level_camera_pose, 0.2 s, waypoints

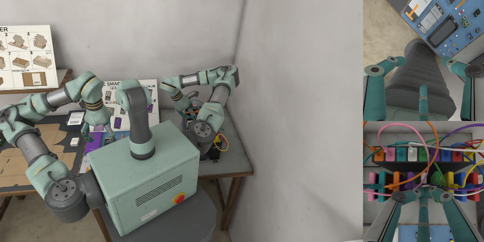R 68 814 979, 50 87 6, -33 25 -91, 0, tips 0 -6 146, 5 3 147, -5 3 147. L -298 662 665, 0 100 0, 15 0 99, 81, tips 0 48 146, 42 -24 146, -42 -25 147. Base. Camera 1002, 1 66 75, 100 -2 0
R517704495550587506467525409000t500500500i500500500m500500500 L426666416500600500515500599081t500500500i500500500m500500500 B500500500

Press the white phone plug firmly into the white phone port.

R518705495550587505467525409000t500508496i489494493m512493493 L426666417500600500515500599081
